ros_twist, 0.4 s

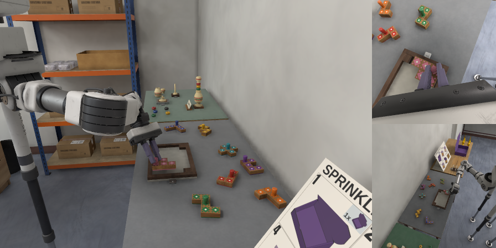R 610 -14 74, 32 -52 -79, -85 -53 0, 15. Base. Camera 593 -802 507, 15 92 -36, 99 -16 -1

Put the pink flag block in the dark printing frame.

twist: {linear: {x: -0.002, y: 0.002, z: -0.011}, angular: {x: 0.00, y: 0.00, z: 0.00}}
gripper: {position: 0.000}
cmd_vel: {linear: {x: 0.000, y: 0.000}, angular: {z: 0.000}}
